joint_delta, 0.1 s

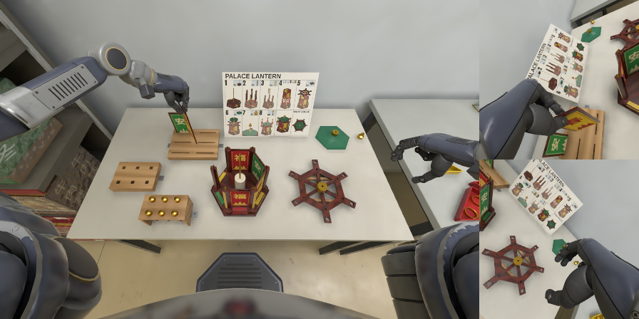R joints 95 48 -45 110 71 -104 -24, 347 -430 333, 0 1 -100, 97 26 1, 52, tips 15 13 124, 24 80 125, 7 80 125, -10 41 66, -21 39 59. L joints 50 90 -91 78 108 -53 -29, 579 186 315, 3 -2 -100, -62 79 -3, 0, tips 15 -38 125, 17 -51 125, 6 -44 65, -10 -42 58, -22 -41 53. Torso joints 685. Base. Head 0 57. Camera 103 0 753, 54 0 -84, 0 -100 0

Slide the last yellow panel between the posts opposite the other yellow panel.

R500501500500500500501501t500500500i500500500r500500500l499500499 L494502535516531447441500t501488496i501506497m500500500r500500500l501500500 B500500500 E501499
